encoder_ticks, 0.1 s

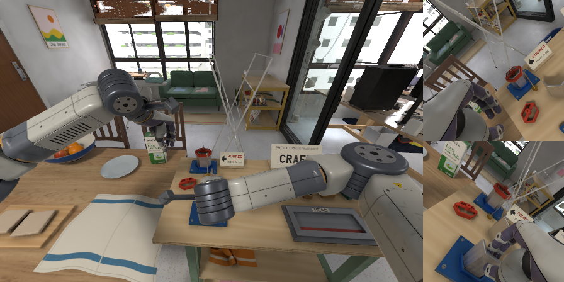R joints 92 16 -96 122 -135 95 -77, 461 39 934, 12 2 -99, 99 5 13, 6, tips 15 35 124, 24 57 126, 7 56 126, -10 43 56, -22 42 51. L joints 91 48 -64 112 71 -91 50, 548 177 1091, 1 -1 -100, -99 16 -1, 15, tips 15 -32 124, 24 -62 125, 6 -62 126, -10 -40 66, -21 -39 59. Torso joints 636. Camera 139 6 1369, 85 6 -53, 7 -100 0
3091,2226,960,3432,517,3124,1177,6,15,35,124,24,57,126,7,56,126,-10,43,56,-22,42,51,3087,2598,1315,3317,2856,1016,2615,15,15,-32,124,24,-62,125,6,-62,126,-10,-40,66,-21,-39,59,636

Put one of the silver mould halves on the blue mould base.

3122,2234,994,3437,564,3130,1150,18,15,30,124,24,63,126,7,63,126,-10,41,60,-21,40,54,3034,2564,1302,3311,2828,1099,2557,16,15,-32,124,24,-62,125,6,-62,126,-10,-40,66,-21,-39,59,636
